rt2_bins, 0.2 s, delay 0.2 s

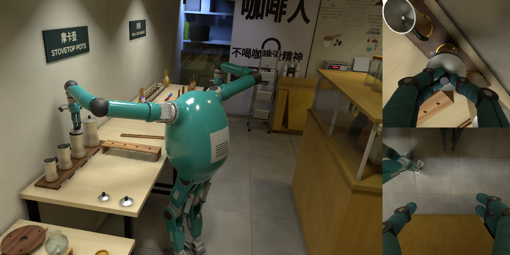R 196 -491 1107, -1 -1 -100, 58 -82 0, 100, tips 0 -60 145, 12 58 146, -12 58 147. L 446 518 1054, -4 2 -100, 97 -23 -4, 5, tips 0 13 145, 12 -10 147, -12 -10 147. Base. Camera -1048 1248 1734, 60 -70 -39, -75 -66 5

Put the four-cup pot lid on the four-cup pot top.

0 128 128 128 128 128 128 51 128 128 128 128 128 128 128 128 128 128 128 127 128 128 128 255 128 128 128 128 128 128 128 128 128 128 128 128
